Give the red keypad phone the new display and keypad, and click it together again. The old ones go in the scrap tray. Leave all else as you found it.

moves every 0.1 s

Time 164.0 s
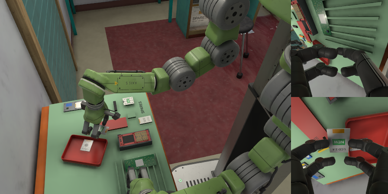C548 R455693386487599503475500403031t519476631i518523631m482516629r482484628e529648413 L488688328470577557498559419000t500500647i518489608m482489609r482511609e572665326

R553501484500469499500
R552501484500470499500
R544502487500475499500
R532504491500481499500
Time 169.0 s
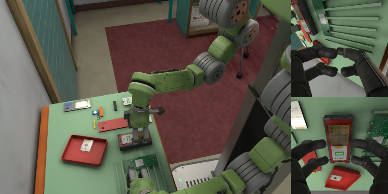C548 R490694381488599498521501402044t519470630i518530631m482530631r482470631e559652425 L488688328470577557498559419000t500500647i518489608m482489609r482511609e572665325

hold
hold
R501507500499501500500
R501514501
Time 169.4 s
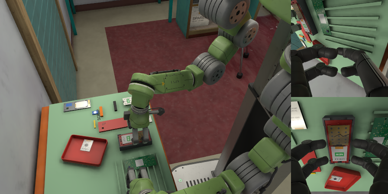C548 R490696381488599498521500402044t519470630i518530631m482530631r482470631e559653425 L488688328470577557498559419000t500500647i518489608m482489609r482511609e572665325

R501514501
R501509501
R501504500
hold
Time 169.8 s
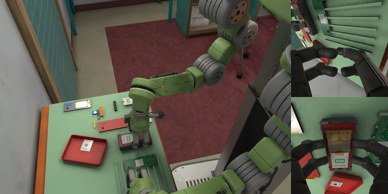C548 R490700381488599497521500402044t519470630i518530631m482530631r482470631e559655425 L488688328470577557498559419000t500500647i518489608m482489609r482511609e572665325

hold
Rt500504500i500497500m500497500r500503500
Rt500507500i500495500m500495500r500505500
Rt500506500i500495500m500495500
